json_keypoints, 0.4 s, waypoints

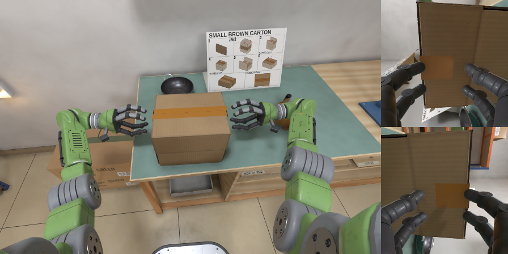R 561 -208 884, 1 99 -11, 0 11 99, 55, tips 19 -36 147, 18 35 146, -18 36 146, -18 -35 147. L 562 141 885, 0 -99 -10, 0 10 -99, 54, tips 18 35 146, 18 -35 146, -18 -35 146, -18 36 147. Base. Head -4 52. Camera 109 -5 1418, 61 -4 -79, -7 -100 0
{"right": {"points": [560.4, -327.6, 897.2, 561.2, -212.3, 847.0, 561.1, -204.3, 921.6], "thumb": [18.9, -35.7, 146.6], "index": [18.4, 35.3, 146.1], "middle": [-18.4, 35.7, 146.2], "ring": [-18.4, -35.4, 146.6]}, "left": {"points": [562.4, 260.8, 897.1, 562.2, 145.3, 847.7, 562.3, 137.6, 921.5], "thumb": [18.4, 35.2, 146.3], "index": [18.4, -35.0, 146.5], "middle": [-18.4, -35.4, 146.5], "ring": [-18.4, 35.6, 146.5]}, "base": [0.0, 0.0, 0.000], "head": [-0.068, 0.905]}

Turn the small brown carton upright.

{"right": {"points": [556.8, -306.0, 873.0, 558.3, -186.1, 835.0, 558.1, -185.8, 910.2], "thumb": [18.9, -35.9, 146.6], "index": [18.4, 35.6, 146.1], "middle": [-18.4, 36.0, 146.2], "ring": [-18.4, -36.0, 146.6]}, "left": {"points": [563.3, 226.0, 872.9, 562.0, 106.0, 835.6, 562.1, 106.0, 910.2], "thumb": [18.4, 35.4, 146.3], "index": [18.4, -35.3, 146.5], "middle": [-18.4, -35.8, 146.5], "ring": [-18.4, 35.9, 146.8]}, "base": [-0.1, 0.0, 0.000]}
